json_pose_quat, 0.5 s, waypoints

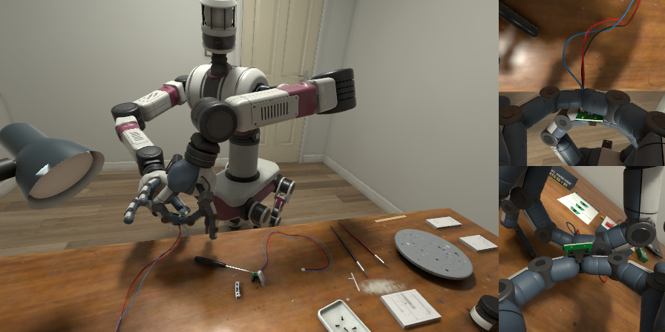R 764 284 87, 48 86 -16, 74 -30 61, 1, tips 0 -12 129, 23 78 145, 0 7 130, -23 78 145. L 762 302 80, 28 -20 -94, 76 -56 34, 0, tips 0 7 129, 23 -78 145, 0 -4 131, -23 -78 145. Camera 1025 623 403, -78 -46 -42, -53 85 6
{"right": {"position": [0.764, 0.284, 0.087], "rotation": [0.130, -0.493, -0.578, -0.637], "gripper": 0.001, "thumb": [0.000, -0.012, 0.129], "index": [0.023, 0.078, 0.145], "middle": [0.000, 0.007, 0.130], "ring": [-0.023, 0.078, 0.145]}, "left": {"position": [0.762, 0.302, 0.080], "rotation": [0.155, 0.879, 0.444, 0.079], "gripper": 0.000, "thumb": [0.000, 0.007, 0.129], "index": [0.023, -0.078, 0.145], "middle": [0.000, -0.004, 0.131], "ring": [-0.023, -0.078, 0.145]}}

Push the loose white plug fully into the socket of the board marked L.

{"right": {"position": [0.764, 0.285, 0.086], "gripper": 0.000, "thumb": [0.000, -0.002, 0.124], "middle": [0.000, -0.007, 0.121]}, "left": {"position": [0.761, 0.299, 0.079], "rotation": [0.198, 0.822, 0.532, 0.047], "thumb": [0.000, -0.004, 0.121], "index": [0.023, -0.076, 0.146], "middle": [0.000, 0.015, 0.118], "ring": [-0.023, -0.077, 0.145]}}
